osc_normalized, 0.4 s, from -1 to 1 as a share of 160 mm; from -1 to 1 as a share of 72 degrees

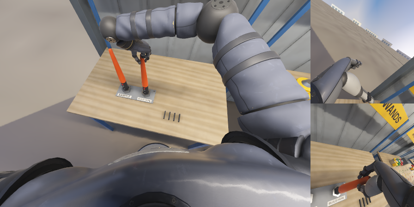R 570 -3 335, 0 0 -100, 49 -87 0, 13, tips 13 32 124, 24 58 125, 6 63 126, -10 43 56, -22 42 51. L 423 456 610, 93 -15 -34, -17 -98 -3, 96, tips 15 12 123, 21 -106 124, 4 -106 125, -13 -107 122, -28 -104 102. Base. Head -8 64. Camera 112 -8 747, 44 -6 -90, -14 -99 0

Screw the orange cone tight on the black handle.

[0.000, 0.000, 0.000, 0.000, 0.000, 0.000, 0.52, -0.023, -0.083, 0.018, 0.007, 0.066, 0.007, 0.001, 0.068, 0.014, 0.000, -0.004, 0.007, 0.000, 0.000, 0.000, 0.000, 0.000, 0.000, 0.000, 0.000, 0.000, -1.00, 0.000, 0.000, 0.000, 0.000, 0.000, 0.000, 0.000, 0.000, 0.000, 0.000, 0.000, 0.000, 0.000, 0.000, 0.000, 0.000, 0.000, 0.000, 0.000, 0.000]
